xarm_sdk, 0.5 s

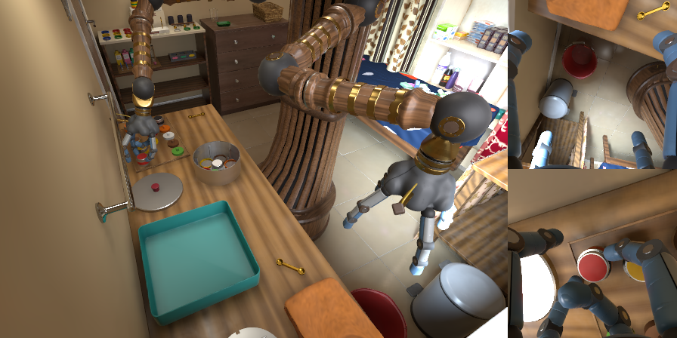R 756 -260 52, 32 6 -95, -93 -16 -33, 19, tips 0 -64 179, 35 0 179, 0 -26 113, -35 0 179. L 557 674 283, 0 0 -100, 70 -71 0, 195, tips 0 110 179, 110 0 179, 0 -110 179, -110 0 179. Base. Camera 1066 709 798, -53 -52 -67, -71 71 1
right.set_servo_cartesian([756.3, -260.0, 52.4, -160.9, 0.4, -79.9])
right.set_gripper_position(83)
right.move_thumb(0.0, -64.5, 179.2)
right.move_index(34.7, 0.1, 178.7)
right.move_middle(0.0, -25.8, 113.1)
right.move_ring(-34.7, 0.1, 179.1)
left.set_servo_cartesian([556.6, 674.3, 283.4, -179.8, 0.1, 44.7])
left.set_gripper_position(850)
left.move_thumb(0.0, 109.7, 178.9)
left.move_index(109.8, 0.0, 178.8)
left.move_middle(0.0, -109.8, 178.8)
left.move_ring(-109.8, 0.0, 178.8)
base.move(0.0, 0.0, 0.0)

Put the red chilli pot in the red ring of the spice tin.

right.set_servo_cartesian([756.8, -260.8, 50.5, -160.8, 0.3, -79.9])
right.move_index(29.7, 0.1, 178.7)
right.move_middle(0.0, -25.7, 113.1)
right.move_ring(-29.7, 0.1, 179.0)
left.set_servo_cartesian([556.4, 674.3, 283.5, -179.8, 0.1, 44.7])
